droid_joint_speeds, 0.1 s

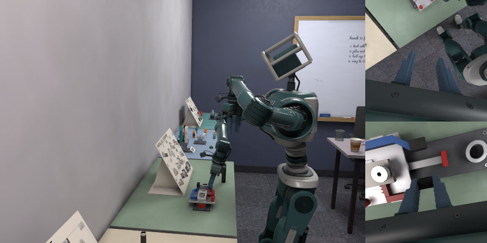R joints 72 6 -105 96 -126 79 97, 395 47 70, 27 -1 -96, 1 -100 2, 23. L joints 111 58 -79 132 -62 103 -146, 294 203 388, 0 0 -100, -70 -71 0, 36. Torso joints 495. Base. Camera 314 1651 703, 14 -97 -19, -99 -14 1

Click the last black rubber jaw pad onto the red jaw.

[-0.02, -0.02, -0.01, -0.05, -0.01, -0.02, -0.02, 0.70, 0.00, 0.00, 0.00, 0.00, 0.00, 0.00, 0.00, 0.67, 0.000, 0.000, 0.000, 0.00]
